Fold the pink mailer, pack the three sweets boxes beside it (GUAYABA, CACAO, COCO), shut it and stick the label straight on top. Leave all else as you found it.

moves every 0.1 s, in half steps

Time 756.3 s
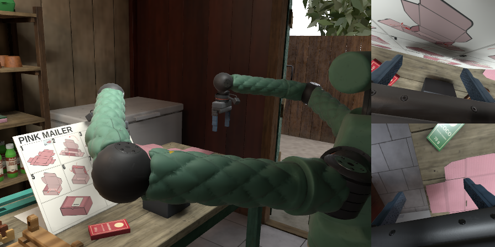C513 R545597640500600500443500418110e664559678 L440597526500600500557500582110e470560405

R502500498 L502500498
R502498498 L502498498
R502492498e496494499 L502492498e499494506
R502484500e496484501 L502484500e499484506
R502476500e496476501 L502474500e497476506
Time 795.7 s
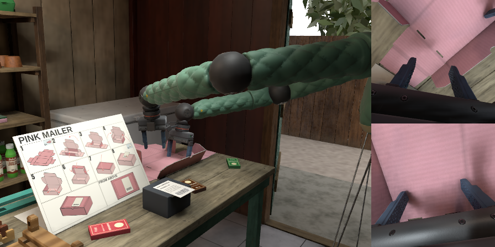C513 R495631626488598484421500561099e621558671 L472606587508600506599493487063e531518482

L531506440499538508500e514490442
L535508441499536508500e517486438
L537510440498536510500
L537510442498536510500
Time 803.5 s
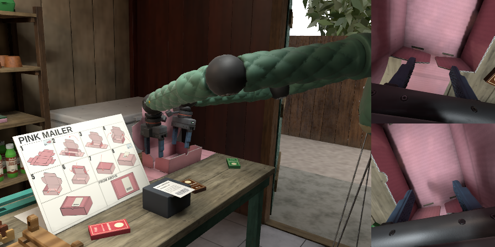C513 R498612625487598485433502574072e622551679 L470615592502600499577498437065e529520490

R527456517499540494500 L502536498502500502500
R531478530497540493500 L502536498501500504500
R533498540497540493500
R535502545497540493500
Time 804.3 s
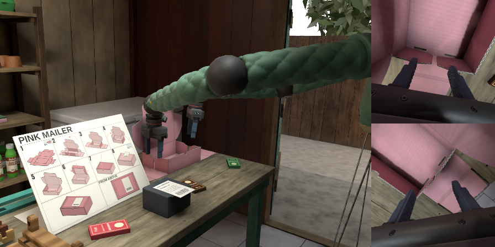C513 R511606639488599491484507598069e633553693 L470616593499600501577502437058e530521489

R535504545497540493497
R535504543497540493500
R535504545499538494500
R533504542499538494500
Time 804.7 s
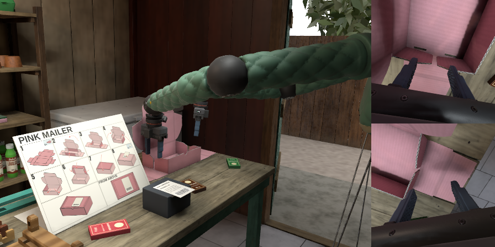C513 R518607648490599492513509599066e640555699 L469616593499600501577502437058e530521489

R531512540499540494500
R528520535499540494500
R525532529499538494500
R522542524499538494500
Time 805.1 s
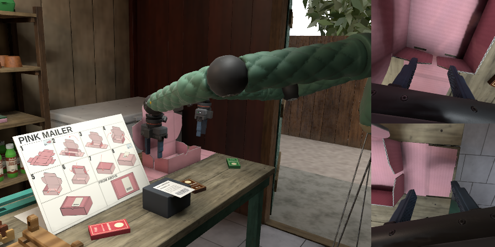C513 R523610655492600494540508591066e645558703 L469616593499600501577502437058e530521489

R517558519499538494500
R513564517499536494500
R508572510499526496500
R504568503498514498500
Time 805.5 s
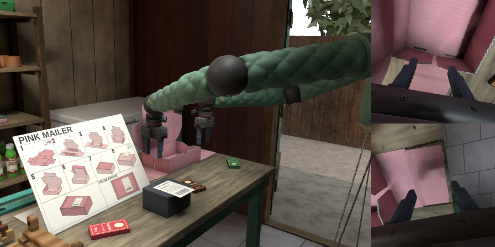C513 R526623659495600495562507578066e648565701 L469616593498600501577502437058e530521489

R500542498
R500516500
hold
hold
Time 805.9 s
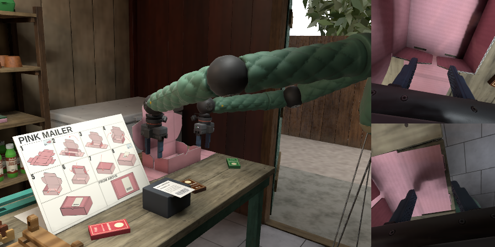C513 R526628659496600494563507577066e648567699 L469616593498600501577502437058e530521489

R500508498
R498514498
R498518498
R498516498
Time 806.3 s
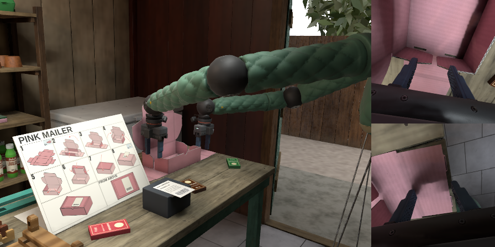C513 R525630658496600494563507577066e648568699 L469616593498600501577502437058e530521489

R497512495
R494506491
R492504488
R490504486
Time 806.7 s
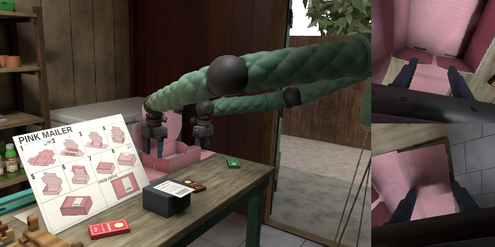C513 R525631657496600495563506577068e646568697 L469616593498600501577502437058e530521489

R492500488
R494494491
R494484489
R492474488
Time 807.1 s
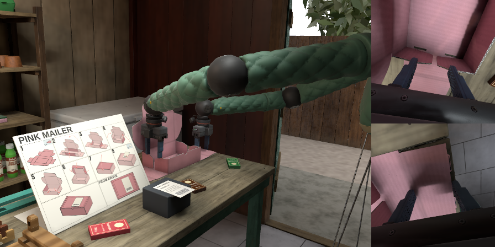C513 R524630657497600496563505577069e646567697 L469616593498600501577502437058e530521489

R491468484497500504507
R487466481
R484464477
R481464472
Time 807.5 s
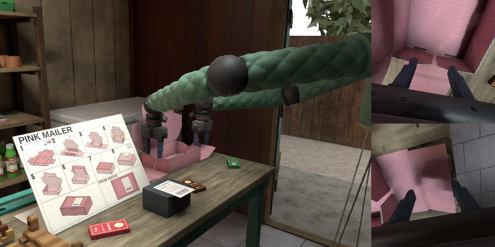C513 R523623656497600496564505577069e644564697 L469616593498600501577502437058e530521489

R475466467
R472472463
R470480460
R470486460e473502467
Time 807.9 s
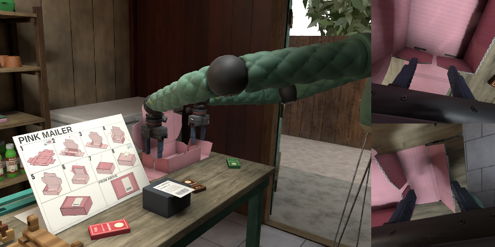C513 R519616650497600496564505577068e638561694 L469616593498600501577502437058e530521489

R476496465490498508500
R481504472484500511500
R485508479481500515500
R484512477479500517500
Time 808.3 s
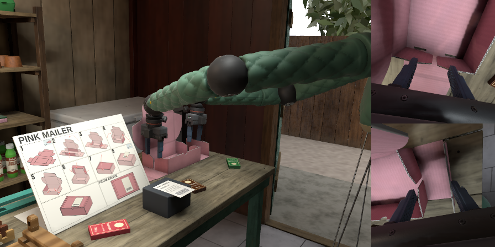C513 R513614644490599488562515577066e637563691 L469616593499600501577502437058e530520489

R481520472474500520500
R477530470470500523500
R481542472469502525500
R489538482471502523482
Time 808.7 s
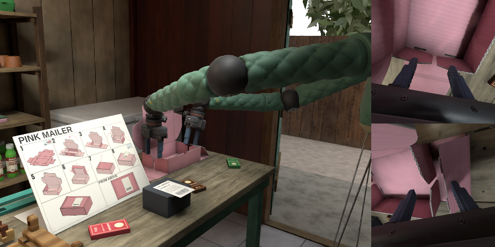C513 R509618638476593471559537572066e642572689 L469616593499600501577502437058e530521489

R512516510490500508500
R537500545512500492464
R557510571525500486500
R564532576529500487500
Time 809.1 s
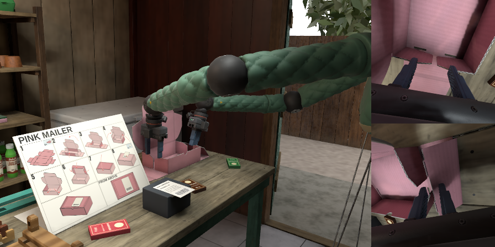C513 R514620645477594474559535573022e648572695 L469616593499600501577502437058e530520489

R547530555520500491500
R517510519
R502502502502500498500
R500502500502500500478
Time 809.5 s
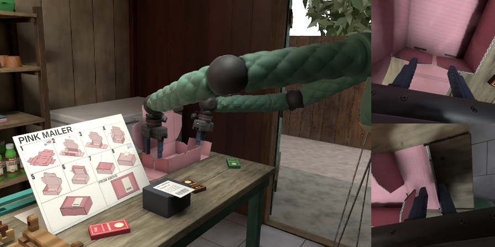C513 R520624652481596482560526576022e651571699 L469616593499600501577502437058e530520489

hold
hold
hold
hold
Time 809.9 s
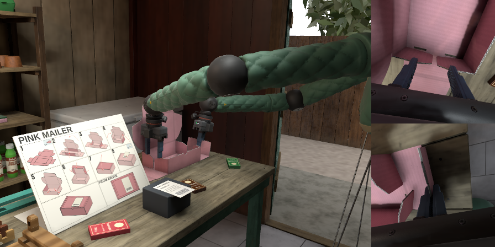C513 R520624652481597483560525576003e651571699 L469616593498600501577502437058e530520489

hold
R497496495500500500500
R494480491505500495500
R488462486512500490500
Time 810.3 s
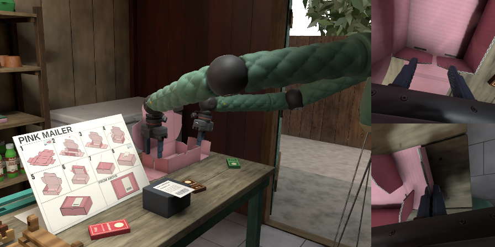C513 R520623652483598486561522576002e649569698 L469616593498600501578502437058e530520489

R483454479514500488500
R480452474512500492500
R479458470505500497500
R479468470500500502511
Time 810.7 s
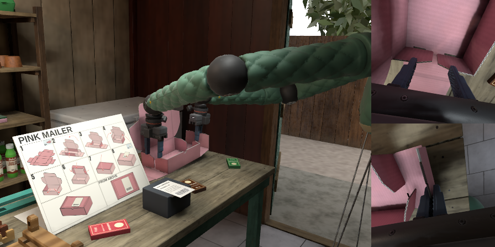C513 R518614650493600498563506577004e640561695 L469615593499600500577501437060e530520489

R483482473495500503500
hold
hold
R502502500495500505520
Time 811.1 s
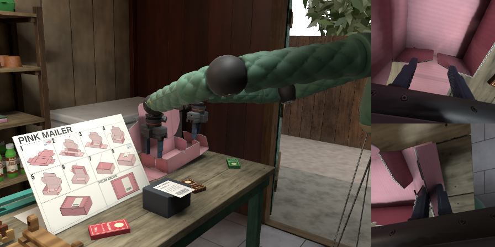C513 R516612646493600497563507577014e637560693 L469616593499600501577501437058e530520489

R508512510486498512500
R515522517476498520524
R517526519469498527500
R511520508471498525500
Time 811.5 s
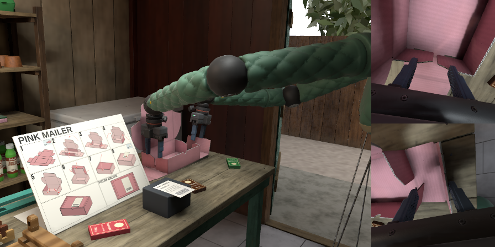C513 R518615649480596483560526576058e648567699 L470616594499600501577502436059e530521489

R504512503483500515500
hold
R500500500500500502500
hold
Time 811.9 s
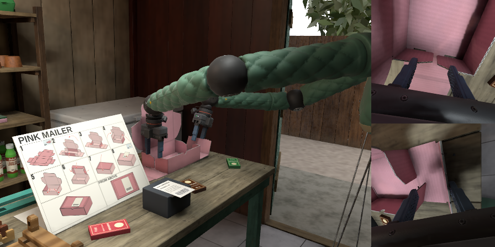C513 R518616649474593475558535574058e652571700 L470616593499600501577502437059e530521489

R500504500498500502522
R497510493488500510500
R494516489478498520540
R492518488471498525500
